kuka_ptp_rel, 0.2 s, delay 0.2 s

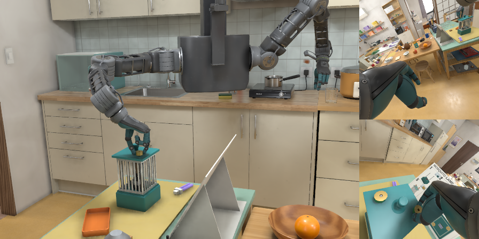R joints 91 60 -104 71 -47 76 89, 554 -376 231, 0 0 -100, -5 100 0, 11, tips 17 28 124, 16 64 125, 7 44 68, -10 40 60. L joints -17 147 -116 120 49 84 23, -17 545 332, -3 -17 -98, -99 17 0, 23, tips 15 -20 124, 15 -73 125, 7 -43 74, -10 -40 66. Torso joints 387. Base. Camera 1830 -353 644, -97 9 -23, 10 99 -3

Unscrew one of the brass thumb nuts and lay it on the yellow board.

R: PTP_REL {A1 -0.37, A2 -6.75, A3 -0.70, A4 -6.10, A5 -6.40, A6 11.12, A7 -20.16}
R: GRIP(0.0)
R: SET_index({index_x -0.5, index_y 0.9, index_z 0.1})
R: SET_middle({middle_x 0.1, middle_y 0.1, middle_z -2.8})
L: PTP_REL {A1 0.01, A2 -0.04, A3 -0.04, A4 0.02, A5 -0.02, A6 -0.02, A7 -0.05}
L: GRIP(23.4)
